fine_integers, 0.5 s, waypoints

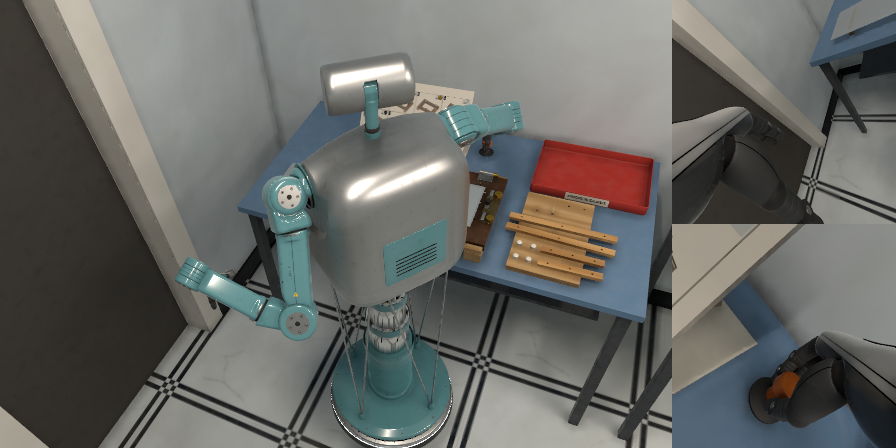R 402 -681 32, 0 0 -100, 80 -60 0, 14, tips 15 31 124, 24 59 126, 6 60 125. L 151 490 196, 0 0 -100, -100 0 0, 96, tips 15 12 123, 21 -106 124, 4 -106 125. Base. Camera -903 481 1401, 65 -25 -72, -44 -89 -9
40170,-68086,3239,-28073,-14030,18,1378,1493,3082,12403,2360,5914,12552,584,6005,12486,15096,48996,19551,22214,-22213,-2,9600,1517,1197,12310,2120,-10566,12424,411,-10619,12530,0,0,0

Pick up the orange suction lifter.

39678,-67513,12636,-28060,-14055,-16,0,1819,5591,11498,2088,4466,12053,574,5000,12081,15080,49007,19551,22212,-22215,10,9600,1516,1197,12310,2121,-10565,12424,411,-10619,12530,-5,1,-1
